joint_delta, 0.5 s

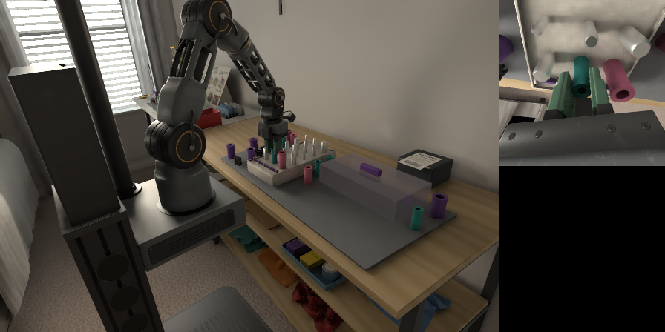R joints -13 23 119 0 38 -4, 442 85 105, 0 0 -100, 29 -96 0, 22. Torso joints 480. Base. Camera -175 -673 510, 50 75 -43, 81 -59 -8

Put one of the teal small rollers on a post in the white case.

R500504501500493500515
